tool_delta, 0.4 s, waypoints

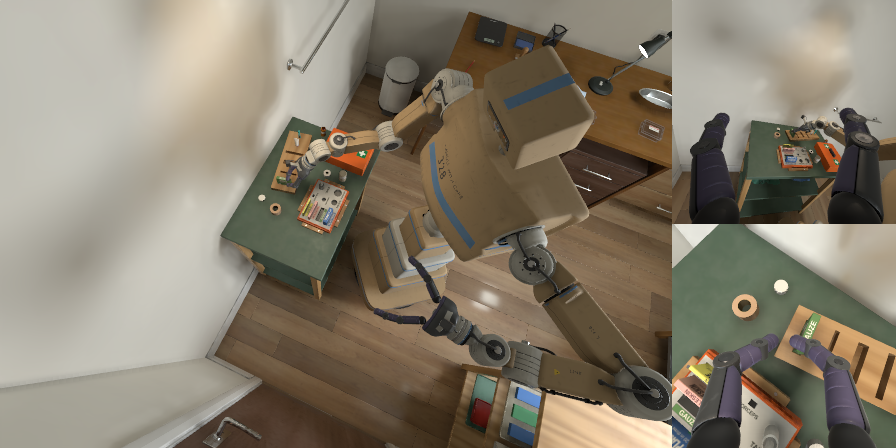R -159 1171 632, -58 81 -12, -19 0 98, 12, tips 0 -15 146, 0 14 147. L 170 730 116, -81 7 59, 53 -37 77, 126, tips 0 75 146, 0 -74 147. Base. Camera 2075, 3 94 35, 100 -4 0

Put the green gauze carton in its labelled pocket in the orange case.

R509537520471500538499t500501500i500500500 L500500500500500500500 B500500500
